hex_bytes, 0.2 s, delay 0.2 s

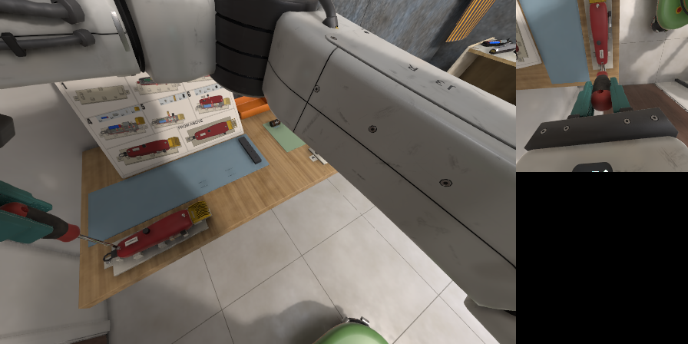R -312 235 86, 3 100 2, 58 0 -81, 31. Base. Head -28 54. Camera 1304, 0 81 58, 100 0 0

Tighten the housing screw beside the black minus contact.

80381980382F7FF297C5A800800800800800
